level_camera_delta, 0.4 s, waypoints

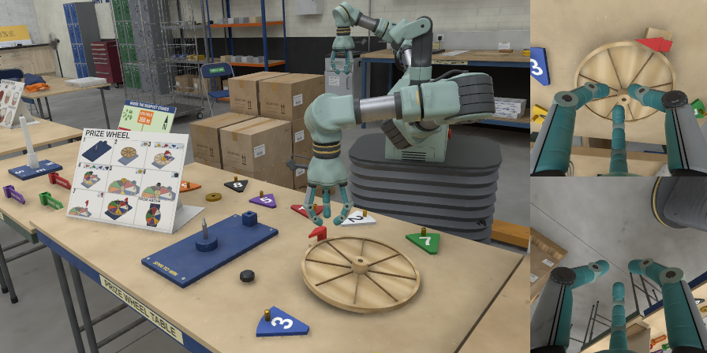R 329 274 2002, 0 100 0, -53 0 -85, 30, tips 0 -23 147, 20 12 147, -20 12 147. L 115 453 920, 0 100 0, 6 0 100, 29, tips 0 23 146, 19 -11 147, -19 -11 146. Base. Camera 1404, -2 35 94, 100 6 0

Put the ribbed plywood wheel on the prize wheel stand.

R500500500500500500501t500500500i500500500m500500500 L545499480504500504525t500512500i511494500m489493500 B500500500
